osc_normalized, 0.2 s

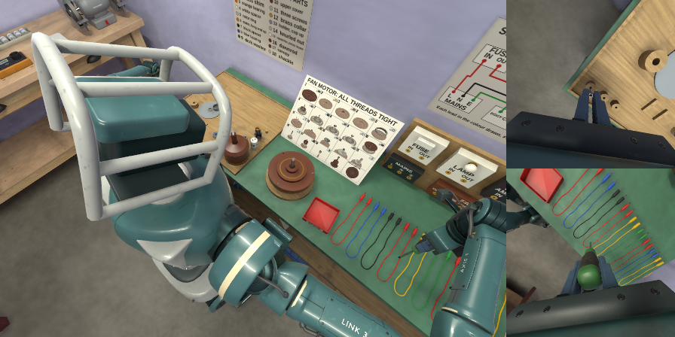R 401 -508 272, 0 0 -100, 89 -46 0, 29. L 346 662 71, 0 0 -100, 46 -89 0, 8. Base. Camera -10 -288 928, 36 37 -85, 67 -74 -3

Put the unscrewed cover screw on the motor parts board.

[0.000, 0.000, 0.000, 0.000, 0.000, 0.000, 0.99, -0.007, -0.001, -0.043, 0.000, 0.000, 0.000, 0.90, 0.000, 0.000, 0.000]
